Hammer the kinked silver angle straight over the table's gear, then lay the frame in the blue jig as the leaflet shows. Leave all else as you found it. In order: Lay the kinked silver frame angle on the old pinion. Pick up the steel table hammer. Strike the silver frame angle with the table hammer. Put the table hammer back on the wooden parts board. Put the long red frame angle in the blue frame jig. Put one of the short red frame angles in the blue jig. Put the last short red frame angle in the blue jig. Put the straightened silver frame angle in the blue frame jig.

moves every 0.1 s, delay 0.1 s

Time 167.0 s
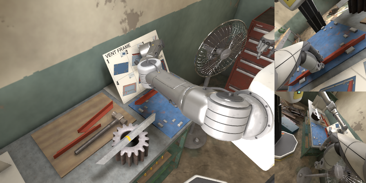C543 R667643472500600500403500477031t513518634i516583636m507547580r489544571e748580416 L530702475499600499431500572000t517458634i525444635m507444635r489454560e514628414

Lt499479491
Lt499489496i499505498m499505497
Lt500500501i500500501m500501500
Lt500501500i500499500m500499500
hold
L500498498t500500499i500499499m500499500
L500493498t500501500i500499500m500499500
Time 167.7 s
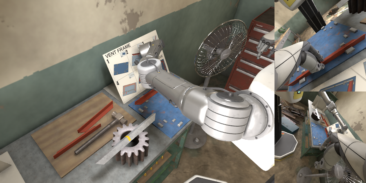C543 R667643472500600500403500477031t513518634i516583636m507547580r489544571e748580416 L529702475499600499431500572001t517460634i525442635m507443635r489454560e514628414

L500487497t499504500i500495500m500494500r500500501
L500481497t499508500i500491500m500490500r500502505
L501478498t498510500i500488500m500488500r500501506
L500477498t499509500i500489500m500490500r500501506
